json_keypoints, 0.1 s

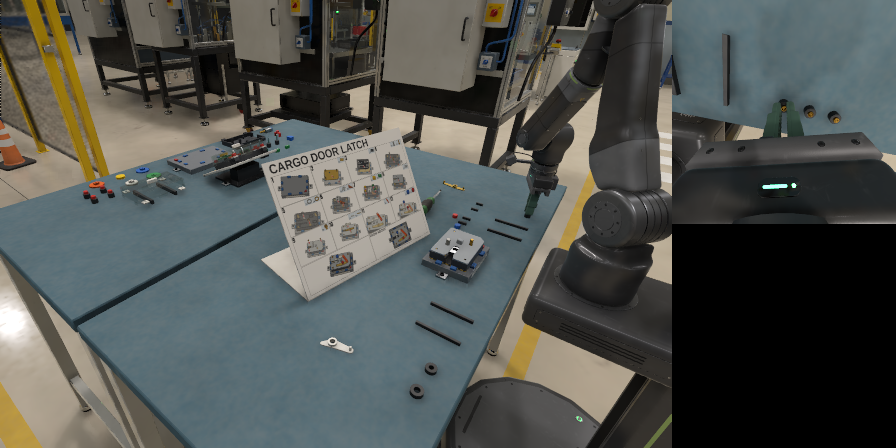R 264 -251 25, 0 0 -100, 34 -94 0, 7. Base. Camera 141 887 553, 51 -69 -52, -80 -60 2
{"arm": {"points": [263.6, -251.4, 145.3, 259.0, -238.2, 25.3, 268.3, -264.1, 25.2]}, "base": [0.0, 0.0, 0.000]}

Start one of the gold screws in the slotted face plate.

{"arm": {"points": [263.5, -250.1, 171.7, 260.2, -240.6, 51.7, 267.0, -259.4, 51.7]}, "base": [0.1, -0.1, 0.000]}
